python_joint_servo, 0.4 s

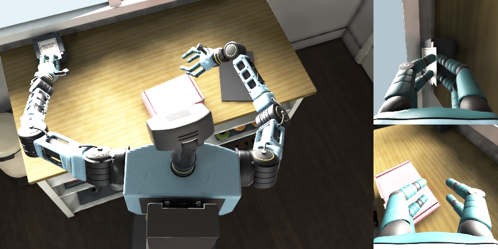R joints 55 23 -50 63 96 -66 25, 602 -28 151, 11 79 -60, 99 -12 1, 35, tips 19 -25 132, 19 27 132, -19 30 132, -19 -25 131. L joints 50 62 -77 58 38 5 56, 653 530 78, 90 3 -43, -42 -16 -89, 0, tips 18 7 131, 19 -7 131, -19 -11 131, -19 4 130. Torso joints 707. Base. Camera -339 46 1600, 42 -5 -91, 0 -100 5
right.servo_j([0.960, 0.393, -0.868, 1.095, 1.678, -1.155, 0.443])
right.gripper.move(0.035)
right.move_thumb(0.019, -0.025, 0.132)
right.move_index(0.019, 0.027, 0.132)
right.move_middle(-0.019, 0.030, 0.132)
right.move_ring(-0.019, -0.025, 0.131)
left.servo_j([0.874, 1.089, -1.341, 1.006, 0.659, 0.080, 0.974])
left.gripper.move(0.000)
left.move_thumb(0.018, 0.007, 0.131)
left.move_index(0.019, -0.007, 0.131)
left.move_middle(-0.019, -0.011, 0.131)
left.move_ring(-0.019, 0.004, 0.130)
torso.move(0.707)
base.move(0.000, 0.000, 0.000)

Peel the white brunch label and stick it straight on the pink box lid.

right.servo_j([1.082, 0.248, -0.917, 0.878, 1.651, -1.257, 0.363])
right.gripper.move(0.022)
right.move_thumb(0.019, -0.017, 0.130)
right.move_index(0.019, 0.017, 0.129)
right.move_middle(-0.019, 0.018, 0.129)
right.move_ring(-0.019, -0.016, 0.129)
left.servo_j([0.994, 1.188, -1.437, 1.147, 0.664, 0.012, 1.022])
left.move_thumb(0.018, -0.005, 0.125)
left.move_index(0.019, 0.010, 0.121)
left.move_middle(-0.019, 0.007, 0.121)
left.move_ring(-0.019, -0.011, 0.121)
